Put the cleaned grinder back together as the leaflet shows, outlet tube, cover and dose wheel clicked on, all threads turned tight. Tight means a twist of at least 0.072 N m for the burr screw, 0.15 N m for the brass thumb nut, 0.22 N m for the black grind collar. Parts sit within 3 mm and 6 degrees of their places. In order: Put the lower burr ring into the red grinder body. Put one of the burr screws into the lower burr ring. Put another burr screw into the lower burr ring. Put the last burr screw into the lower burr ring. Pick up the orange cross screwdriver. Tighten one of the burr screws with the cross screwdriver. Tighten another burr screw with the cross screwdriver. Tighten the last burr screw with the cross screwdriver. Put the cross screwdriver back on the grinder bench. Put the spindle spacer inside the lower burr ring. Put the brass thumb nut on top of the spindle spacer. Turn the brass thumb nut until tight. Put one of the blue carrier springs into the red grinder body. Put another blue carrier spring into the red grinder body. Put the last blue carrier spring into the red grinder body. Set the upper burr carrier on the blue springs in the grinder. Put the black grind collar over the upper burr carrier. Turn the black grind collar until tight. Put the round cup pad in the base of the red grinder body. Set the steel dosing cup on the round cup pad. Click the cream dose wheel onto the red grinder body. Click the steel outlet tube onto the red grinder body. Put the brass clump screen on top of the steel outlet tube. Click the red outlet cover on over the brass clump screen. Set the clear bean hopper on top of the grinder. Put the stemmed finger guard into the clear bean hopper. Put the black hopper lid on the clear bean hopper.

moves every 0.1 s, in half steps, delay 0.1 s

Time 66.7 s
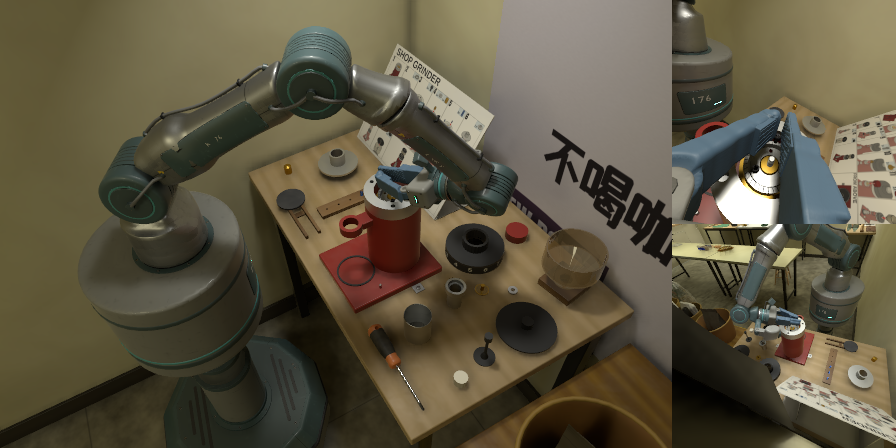C547 R503684456425531558561501579006e479602422

hold
hold
hold
R498498501
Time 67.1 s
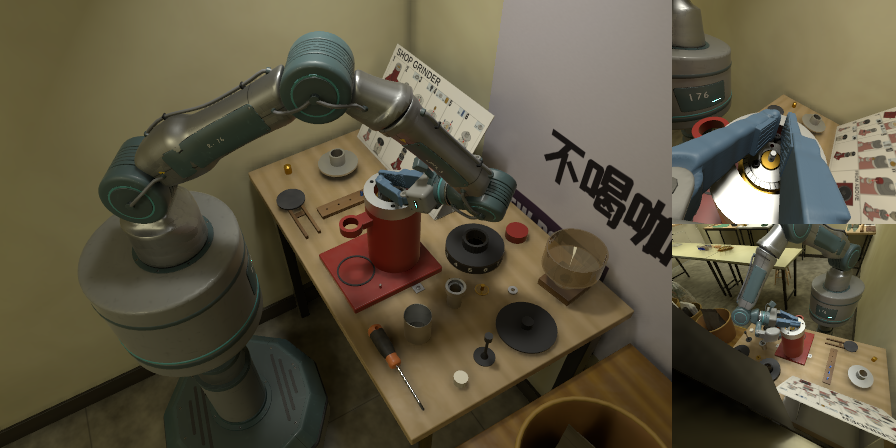C547 R503686456425531559562500579006e480604422

hold
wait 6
R495498504
hold
hold
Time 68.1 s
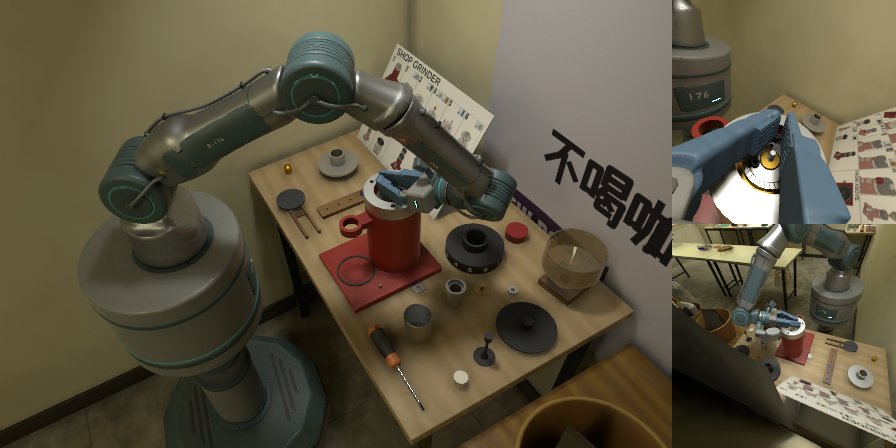C547 R503687457425531559562500579006e480604422

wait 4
R494500499500496500500
R493504498500494500500
R493506498500494500500
R496506498500496500500
